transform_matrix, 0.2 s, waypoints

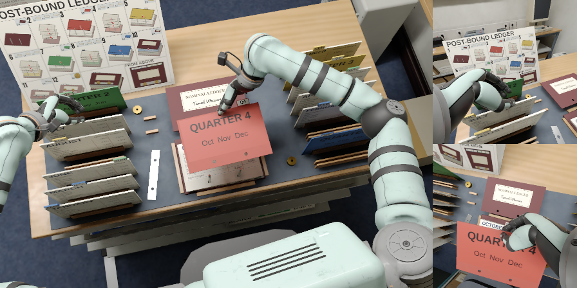R 451 -15 170, -65 60 -47, 52 -11 -85, 0, tips 16 48 96, 18 56 106, 3 54 106. L 506 312 212, -2 -61 -79, -99 -8 9, 13, tips 13 -27 104, 18 -52 105, 3 -52 105. Base. Camera 57 90 1132, 32 -8 -95, -21 -98 1
right matrix: 0.559 0.518 -0.647 0.451 0.793 -0.107 0.600 -0.015 0.242 -0.849 -0.471 0.170; gripper: 0.000; thumb: 0.016 0.048 0.096; index: 0.018 0.056 0.106; middle: 0.003 0.054 0.106
left matrix: 0.125 -0.992 -0.024 0.506 -0.791 -0.085 -0.607 0.312 0.600 0.095 -0.795 0.212; gripper: 0.013; thumb: 0.013 -0.027 0.104; index: 0.018 -0.052 0.105; middle: 0.003 -0.052 0.105
base: 0.000 0.000 0.000

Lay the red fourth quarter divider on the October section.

right matrix: 0.575 0.466 -0.672 0.446 0.792 -0.114 0.599 -0.004 0.203 -0.877 -0.435 0.144; thumb: 0.017 0.058 0.089; index: 0.018 0.048 0.104; middle: 0.004 0.047 0.103
left matrix: 0.033 -0.995 0.095 0.494 -0.786 -0.085 -0.612 0.338 0.617 -0.054 -0.785 0.199; thumb: 0.013 -0.026 0.104; index: 0.017 -0.053 0.105
